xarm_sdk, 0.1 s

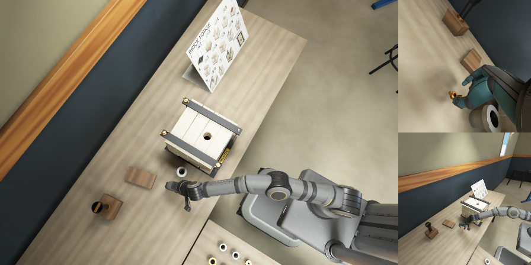R 655 285 34, 0 0 -100, 98 21 0, 20, tips 12 17 104, 12 63 105, 6 36 62. Base. Camera 523 282 1243, 14 -23 -96, -86 -51 0
arm.set_servo_cartesian([654.9, 285.4, 34.3, -179.9, 0.0, 102.1])
arm.set_gripper_position(211)
arm.move_thumb(12.4, 16.9, 104.3)
arm.move_index(12.4, 62.7, 105.2)
arm.move_middle(5.5, 36.4, 62.2)
base.move(0.0, 0.0, 0.0)

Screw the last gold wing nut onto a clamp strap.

arm.set_servo_cartesian([651.1, 282.8, 19.7, -179.9, 0.0, 102.1])
arm.set_gripper_position(213)
arm.move_thumb(12.5, 16.8, 104.2)
arm.move_index(12.1, 62.4, 104.7)
base.move(0.2, 0.2, 0.0)
